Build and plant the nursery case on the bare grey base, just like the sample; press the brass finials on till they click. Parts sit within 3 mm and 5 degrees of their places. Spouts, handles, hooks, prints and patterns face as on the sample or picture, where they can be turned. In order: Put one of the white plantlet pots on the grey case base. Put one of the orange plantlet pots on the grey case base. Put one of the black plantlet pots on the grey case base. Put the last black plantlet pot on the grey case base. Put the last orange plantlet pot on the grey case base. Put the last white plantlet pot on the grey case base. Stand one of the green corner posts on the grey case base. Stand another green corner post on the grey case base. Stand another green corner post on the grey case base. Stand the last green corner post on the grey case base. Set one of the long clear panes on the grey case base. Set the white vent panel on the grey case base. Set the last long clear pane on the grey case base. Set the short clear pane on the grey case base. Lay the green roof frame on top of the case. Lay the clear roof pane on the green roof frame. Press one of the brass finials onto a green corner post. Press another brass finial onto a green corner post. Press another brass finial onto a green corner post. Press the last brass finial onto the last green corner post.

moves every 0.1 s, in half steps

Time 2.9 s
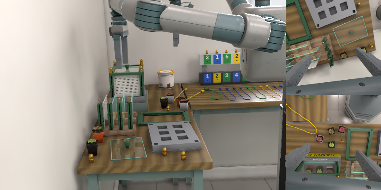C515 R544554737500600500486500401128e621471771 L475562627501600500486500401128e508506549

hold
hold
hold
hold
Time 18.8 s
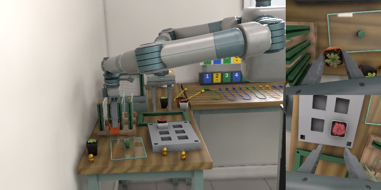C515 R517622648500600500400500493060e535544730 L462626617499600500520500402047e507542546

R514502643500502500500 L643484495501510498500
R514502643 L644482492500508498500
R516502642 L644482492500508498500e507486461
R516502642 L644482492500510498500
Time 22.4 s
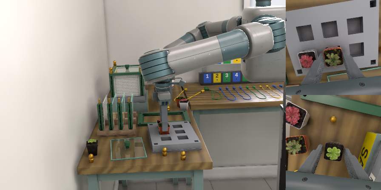C515 R524636740500600499400500495060e593540782 L517633616500600500507500400047e510548533

L501508498
R501498498
hold
hold
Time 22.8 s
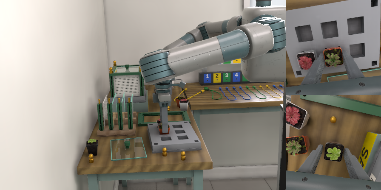C515 R524637740500600499400500495060e593541782 L517634616500600500507500400047e511548533

R501498498502500500486 L501498498500500500512
hold
hold
R501498498500500500500
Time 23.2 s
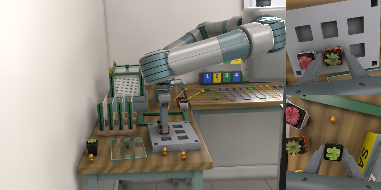C515 R524637740500600500400500495048e593541782 L517634616500600500507500400059e511548533

R501494498 L501496498
R501476496 L501476498
R502452489 L500454498
R505432460 L488430493
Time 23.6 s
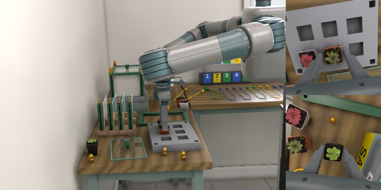C515 R524633739500600500400500495048e593540782 L517631615500600500507500400059e510547532

R507426426 L468422485
R509438393 L435438470e504452472
R510454372 L403464457500498500500e508466465
R512474361 L383488450e510478465
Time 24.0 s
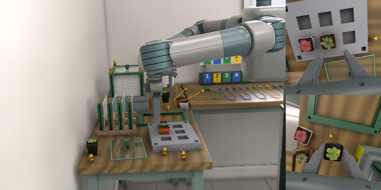C515 R525624723500600500400500495048e588537780 L506622611500600500507500400059e511539528

R513486355 L376500447500498500500
R513492355e401510448 L374502446500498500500
R515494355e395508439 L372502448
R515494355e393512431 L372502446500496502500
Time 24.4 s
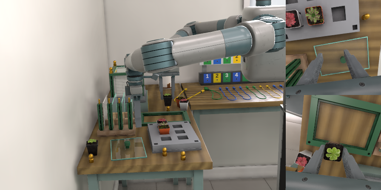C515 R527623701500600500400500495048e574539773 L486622603501600500508500400059e512538524

R514494353e391514423 L372502446
R514494353 L374502446499496502500
R514494353500498500500 L374502446
R515496355 L374502446499498502500
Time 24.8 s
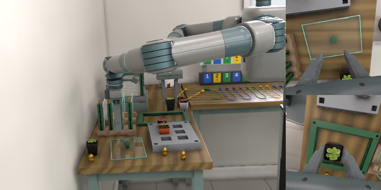C515 R529622678500600500400500494048e556541760 L466623594501600500510500401059e512538524

R515496355 L374502448
R515496355 L382504452500498502500
R515494355e411516375 L393508458
R513494355e418514372 L418514466499498502500
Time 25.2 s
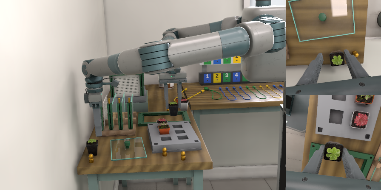C515 R531622655500600500400500494048e541545741 L447624587501600501511501401059e510539530

R513496355e425510366 L443518477499498502500
R515496355 L470514487
R515498357
R514502363 L498500499
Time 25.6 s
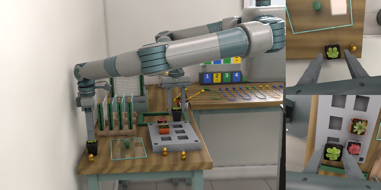C515 R533621632500600501400500494048e530546718 L441626584501600500512500401059e509541534

R514508377498498500500
R511518407
R506526439
R503522470
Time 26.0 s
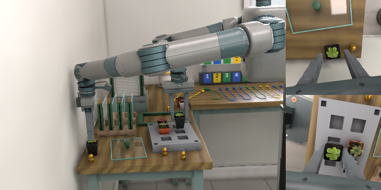C515 R535624618500600500400500493048e525550701 L441626584500600500512500401059e509541534

hold
hold
hold
hold
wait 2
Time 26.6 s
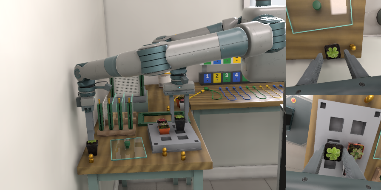C515 R535626616500600500400500493048e525551700 L441626584500600500512500401059e509541534

R503498503 L503496503
R503498505 L503496505
hold
hold
hold
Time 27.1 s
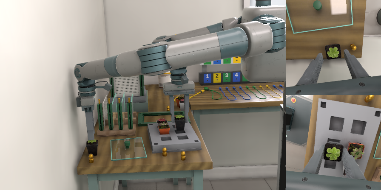C515 R535626617500600500400500493048e525551701 L441626584500600500512500401059e509541535

hold
R504512499 L504512501
R504526499498502500500 L506526501500502502500
R504538499 L506542501
R502540501 L504548499
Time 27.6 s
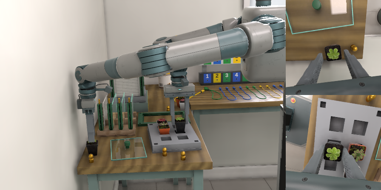C515 R535629616500600499400500494048e526553701 L442629584500600500511500401059e509543535

R502536501 L504546501
R502530501 L502536501
R502518501 L502522501
hold
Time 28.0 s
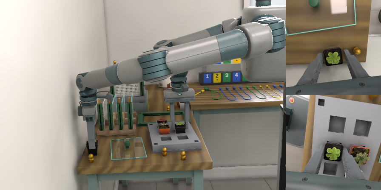C515 R535634616500600499400500494048e527557701 L442636584500600500511500401059e510547536

hold
hold
R502500501500500500512 L502498501500500500487
hold
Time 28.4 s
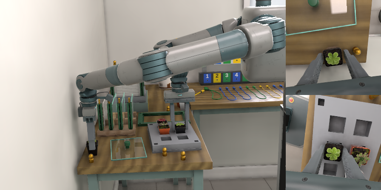C515 R535634616500600499400500494048e527557701 L442637584500600500511500401047e510547536

hold
hold
R502494501 L504494501
R502474501 L507476502
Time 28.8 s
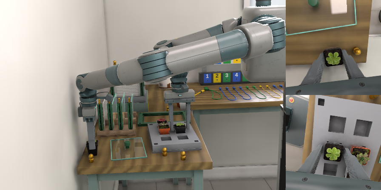C515 R535634616500600499400500494060e527557701 L442637584500600500511500401048e510547536

R503448505 L517456502
R505428521500498500500 L547442509
R509422547500496500500 L584444515
R512440585500494500500 L616452520498502500500
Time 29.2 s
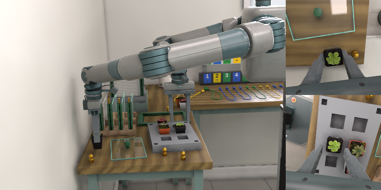C515 R535624620500600499400500493060e526551703 L449629586499600500511500401048e510543530

R516466618500494500500 L631458522
R519488639500492500500e545476637 L641466524500504498500e519476442
R519498648500492500500 L644472525e517480453
R519500648502492500500 L646480525e517488459
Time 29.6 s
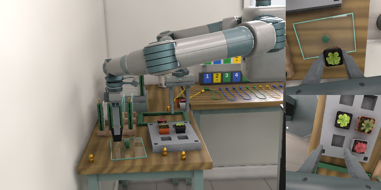C515 R537622638500600499401500489060e532547723 L467624589499600500509500400048e514538519

R521502647502492500500 L647486522e516494463
R521502647502490500500 L645490523500502498500e512498472
R521502649502490500500 L645490523e508498482
R519502650502490500500 L646490525500504498500
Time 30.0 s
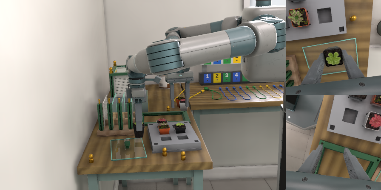C515 R540622662500600499401500484060e545544746 L490622593499600499508500400048e517537514

R519502650502492500500 L643492523
R519502648500492500500 L639496522
R521500647502492500500 L624502520
R521502647502492500500 L592514515
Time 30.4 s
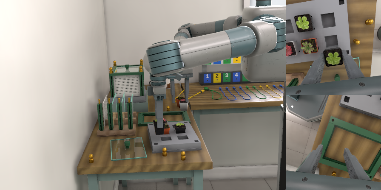C515 R542623688500600499402500479060e565541766 L513622597499600499507499400048e517538514

R520502645502492500500e637474584 L558526509
R518502646502492500500e642474577 L530526503
R518500646502490500500e641476565 L512516499501502498500
R518500646500490500500e641476555
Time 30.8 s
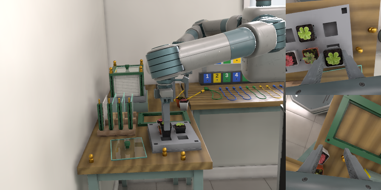C515 R545623712500600499403500474060e587537780 L518626598500600499507499400048e516542515

R520500645502492500500
R519504639502492500500 L502498500500500500500
R516504628502494501500
R514512600502494500500
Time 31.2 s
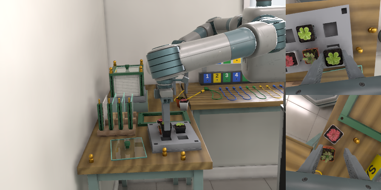C515 R547624734500600500405500470060e608535786 L518625598500600499507499400048e517542515

R510516569
R507514539
hold
hold
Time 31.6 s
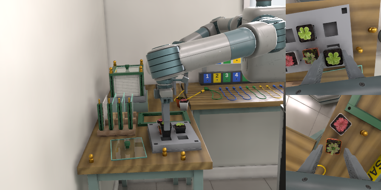C515 R548626741501600500405500469060e615535787 L518626598500600499507499400048e516542515

R502498500
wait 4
R501496494 L501500496
L501500494
hold
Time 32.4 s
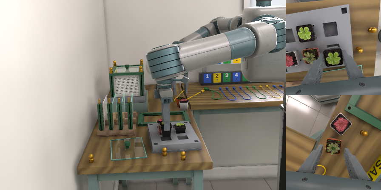C515 R548626740501600500405501469060e614535787 L518626598500600499507499400048e517542515

R501498496
hold
hold
hold
R504520499500498502500 L501512498
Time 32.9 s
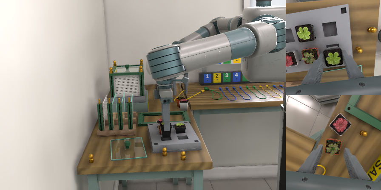C515 R548626740501600500405501469060e614535787 L518626598500600499507499400048e517542515

R504542499 L501526498502500501500
R506558499 L501538498e503520503
R501558498 L502540500
R501540498 L502536500
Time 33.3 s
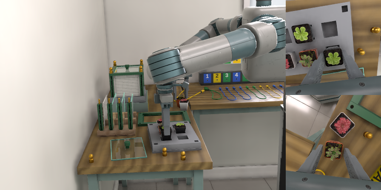C515 R548635740500600500405500468060e613537787 L518631598500600500507500400048e517544515

L501530498
hold
hold
hold
hold
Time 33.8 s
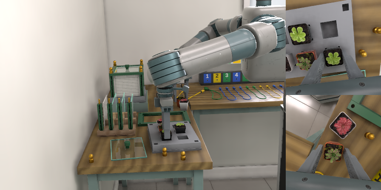C515 R548637740500600500405500468060e612538787 L518634598500600500507500400048e517547515

R501498498498500500487 L502500500500500500512
hold
hold
hold
